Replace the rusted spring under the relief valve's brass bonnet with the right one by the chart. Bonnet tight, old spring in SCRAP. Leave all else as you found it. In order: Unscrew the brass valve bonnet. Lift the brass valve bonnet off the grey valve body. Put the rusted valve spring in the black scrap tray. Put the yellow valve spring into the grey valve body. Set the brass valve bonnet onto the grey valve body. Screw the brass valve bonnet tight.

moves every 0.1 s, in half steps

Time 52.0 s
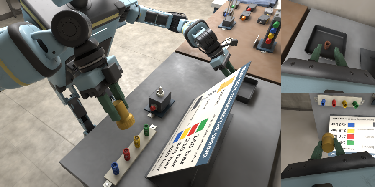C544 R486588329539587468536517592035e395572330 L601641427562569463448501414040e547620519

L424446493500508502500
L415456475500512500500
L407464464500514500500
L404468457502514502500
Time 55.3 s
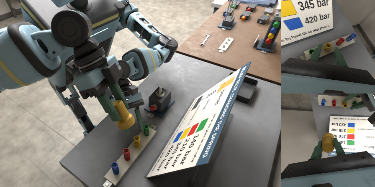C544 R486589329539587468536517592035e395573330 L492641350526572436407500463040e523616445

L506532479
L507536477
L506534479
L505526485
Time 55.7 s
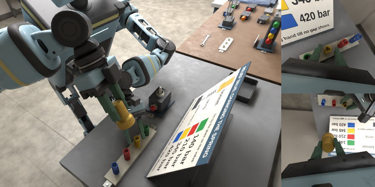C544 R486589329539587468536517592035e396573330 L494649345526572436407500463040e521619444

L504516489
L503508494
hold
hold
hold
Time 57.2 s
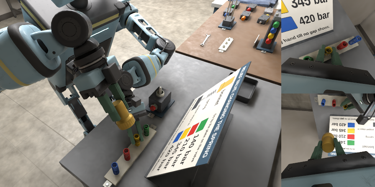C544 R486589329539587468536517592035e395573330 L494647344526572436407500463020e520618444

L502432502
L503414507500498500500
L510408520e520446502
L519416540500498500500e531454516
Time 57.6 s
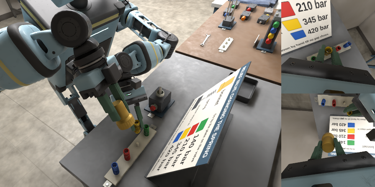C544 R486588329539587468536517592035e395572330 L495628347527572436408500462020e523609443

L529436561
L536462578500498500500
L542482590
R500498500 L545498594502498500500
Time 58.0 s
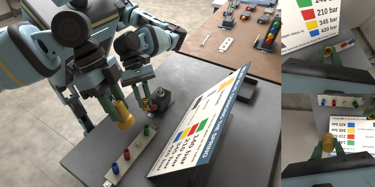C544 R486589329539587468536517592035e395572330 L503620365527571436408500461020e533607453

L547504595
L544506596502498500500
L544506596
L545506594502498500500
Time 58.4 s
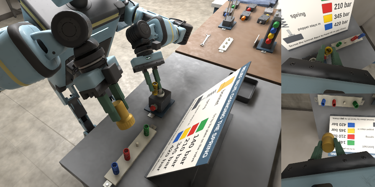C544 R486589329539587468536517592035e395572330 L512621385528572436408500460020e544610470

L539506583
L527506560
L515504536500498500500
L507502516
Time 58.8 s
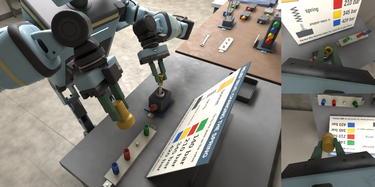C544 R486589329539587468536517592035e395572330 L517621397529572437409500459020e548611484

hold
hold
hold
L500504500
L500510500
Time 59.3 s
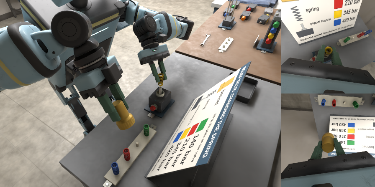C544 R486589329539587468536517592035e395572330 L518622397529572437409500459020e548611485

L502518500
L502522500
L500528500
L500534500e500514512
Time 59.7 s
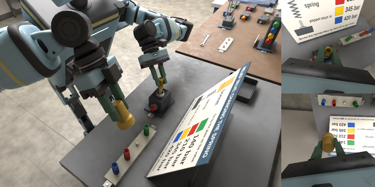C544 R486589329539587468536517592035e395572330 L518628397529572437409500459020e548614486

L500536502
L500534502
L498526500
L500516500
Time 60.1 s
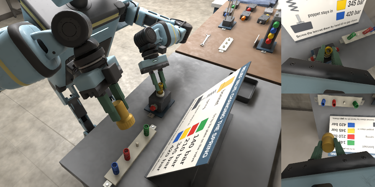C544 R486589329539587468536517592035e395572330 L518634397529572437409500459020e548618488

hold
hold
R507504518501496504500 L500504500502500500524
R515510536503490507500
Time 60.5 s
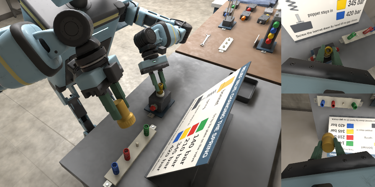C544 R487589331538588470534517592035e396572331 L518634397529572437409501459028e547618489

R529516561504484511500
R535520580505480515500 L500498502
R539524591505478517500 L498488508
R541524594505476517500e569488524 L495476515
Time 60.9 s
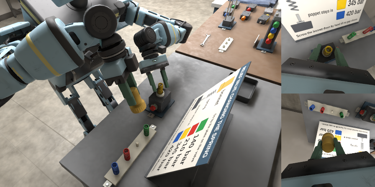C544 R495594348531592478518517597035e408571333 L518633398529572437409501459044e548618489

R541524592507476516500e566492525 L495462527
R539524591507476516500e570494530 L501452537498500500500
R539524593507476518500 L528454542498498500500
R539524593507476518500 L558466546498496500500
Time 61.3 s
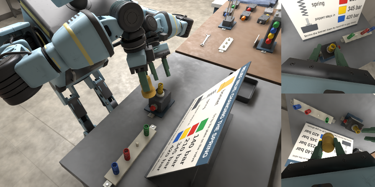C544 R503600368522597488498513599035e423570340 L521624406530571436409500458044e550613494

R541524592507476516500 L579474546496496499500
R539524591507476516500 L587482546494496499500e504480603
R538524589505476515500 L589484544494494497500e499478600
R538526587505476515500 L591482544496494497500
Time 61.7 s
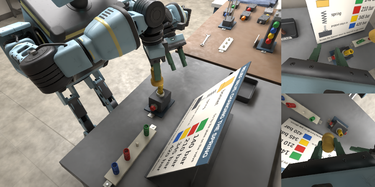C544 R511606388511599495479507597035e439571350 L540619416533568435411500454044e551609514

R534532578507478516500 L591482544496494497500
R526538564507480516500 L591484544494494499500
R515534540504484511500 L589484544494496499500
R505524517503490507500 L585484543496496497500
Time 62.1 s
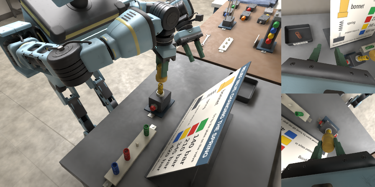C544 R516613399501600499465501594035e450575361 L559616425536566434413500451044e548605532

R499512504 L567486533496496497500
R498504500500498500500 L545492521
L522496510
L507498503
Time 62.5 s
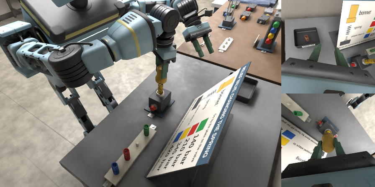C544 R516615400500600500464500593035e451576361 L567614430538565434413500450044e545603538

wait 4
L498500500
hold
L498500500
hold
hold
R500506500
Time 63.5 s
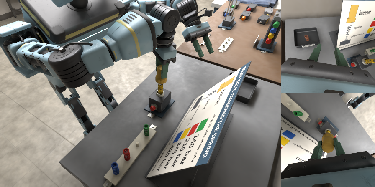C544 R516615400500600500464500593035e450576361 L567614429538565434413500450044e545603538

R500518500
R500536500
R500550500
R500556500
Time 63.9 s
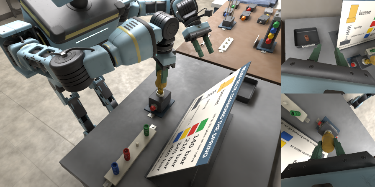C544 R516622400501600500464500593035e450580360 L567614429538565434413500450044e545603538

R498552500500500502500
R500540500
R500530502
R500518502
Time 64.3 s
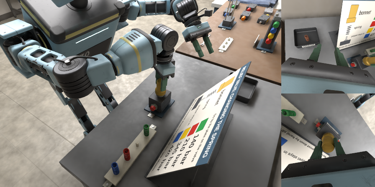C544 R516631400500600500464500593035e451585359 L567614429538565434413500450044e545603538

R500510500
R500504500
hold
hold
R500504500502546500500
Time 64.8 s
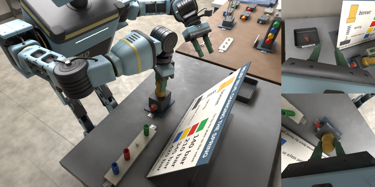C544 R516632400500600499464501593035e451586359 L567614429538565434413500450044e545603538

R500504500500592500500
R500504498500610500500e496494497
R500504498500612500500
R500504498500614502500
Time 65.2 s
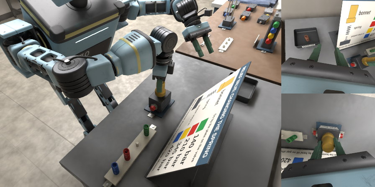C544 R516632400500600500526500597035e450585359 L567614429538564434413500450044e545603538

R500504498498614502500 L500502500500498500500
R500504498498614502500
R500504498498612502500
R500504498498612502500
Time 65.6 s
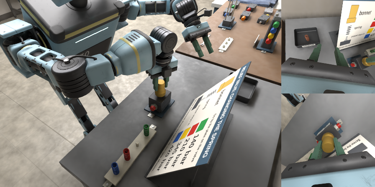C544 R516632400501600501589499545035e450584359 L567614430539564434414500449044e545603538

R500504498497612504500
R500504498497612504500e500490502
R500502498497614504500 Le500496500
R500502498499614504500
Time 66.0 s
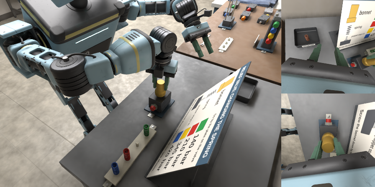C544 R516633400501600500589499455035e450582359 L567614430539565434414500449044e545603538

R500502498499612504500 L502498498
R500502498499612504500
R500502498499612504500
R500502498502612502500
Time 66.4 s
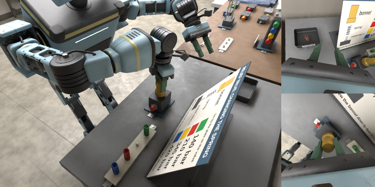C544 R516633400501600500527499404035e450580359 L567614429539564434414500449044e545603538

R500502498502612502500
R500502498500612502500
R500502498500612502500
R500502498500610502500e498484502
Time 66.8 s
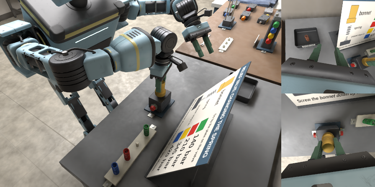C544 R516633400501600500447500415035e450579359 L567614429539564434414500449044e545603538

R500502498500612502500
R500502498500612502500 L500500500
R500502498500612502500
R500500498500612502500
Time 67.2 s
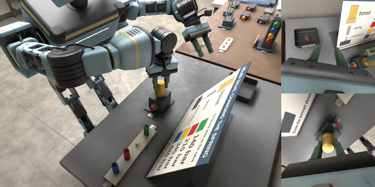C544 R516633400501600500402501482035e449576359 L567614429539564434414500449044e545603538

R500500498500604502500
R500500498500564502500
R500500498500524502500
hold
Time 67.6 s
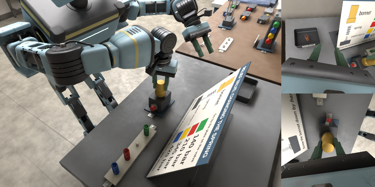C544 R516633400501600500405501531035e449574360 L567614429539564434414500449044e545603538

hold
R500502498500500502511
hold
hold
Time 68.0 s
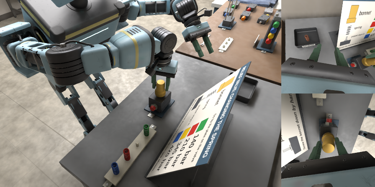C544 R516633399501600500405501532046e449574360 L567614429539564434414500449044e545603538

hold
R500500502500492502500
R500500502500456500500
R500500500502418500500
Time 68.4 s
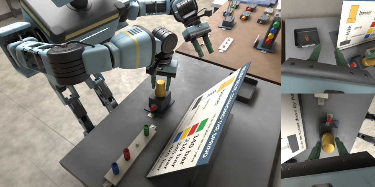C544 R516633400500600500402500519046e449575360 L567614429539564434414500449044e545603538

R500500500502400500500
R500500500500396498500
R500500500500396498500
R500500500500396500500
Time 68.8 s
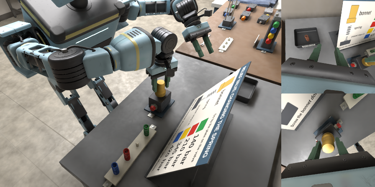C544 R516633400500600500416500446046e450578359 L567614429539564434414500449044e545603538

R500500500502396498500
R500500500502396498500
R500500500500396500500e498500500
R500500500500396500500
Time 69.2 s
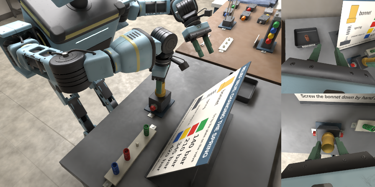C544 R516633400500600500478500402046e450580359 L567614429539564434414500449044e545603538

R500500500502396498500
R500500500502396498500
R500500500500396498500
R500500502500396500500
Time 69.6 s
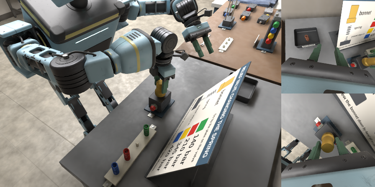C544 R516633400500600500553500415046e450581359 L567614429539564434414500449044e545603538

R500500500500396500500
R500500500502396500500
R500500500502398500500
R500500500502398498500
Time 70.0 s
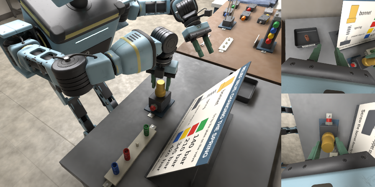C544 R516633400500600500597500476046e450583359 L567614429539564434414500449044e545603538

R500500500502396498500
R500500500500396500500
R500500500500396500500
R500500500502396498500e502500500
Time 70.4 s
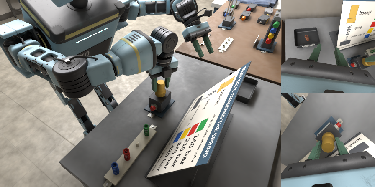C544 R516633400500600500586500550046e451585359 L567614429539564434414500449044e545603538

R500500500502396498500
R500498500500396500500
R500498500500396500500
R500500500502404500500
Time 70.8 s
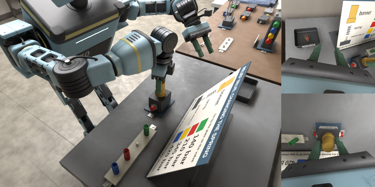C544 R516633400500600500526500597046e451585359 L567614429539564434414500449044e545603538

R500502500502440500500
R500500500500478500500
hold
hold
